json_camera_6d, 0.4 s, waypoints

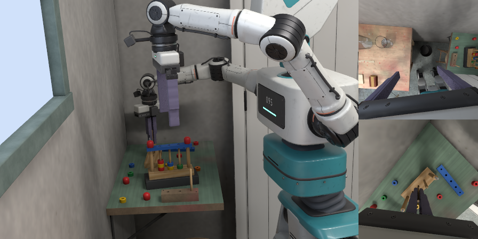R -115 91 2036, 5 96 28, 85 -19 50, 7. L -27 -14 1233, 6 96 28, -21 -27 94, 128. Base. Camera 750, -6 -96 -28
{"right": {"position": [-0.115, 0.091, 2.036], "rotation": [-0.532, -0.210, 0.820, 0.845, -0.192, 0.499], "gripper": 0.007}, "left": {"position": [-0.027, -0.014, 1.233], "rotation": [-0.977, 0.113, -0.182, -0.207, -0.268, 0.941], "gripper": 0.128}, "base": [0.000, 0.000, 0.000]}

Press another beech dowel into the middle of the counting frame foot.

{"right": {"position": [-0.116, 0.098, 2.039], "rotation": [-0.532, -0.210, 0.820, 0.845, -0.192, 0.499], "gripper": 0.000}, "left": {"position": [-0.027, -0.014, 1.233], "rotation": [-0.977, 0.113, -0.182, -0.207, -0.267, 0.941], "gripper": 0.128}, "base": [0.000, 0.000, 0.000]}
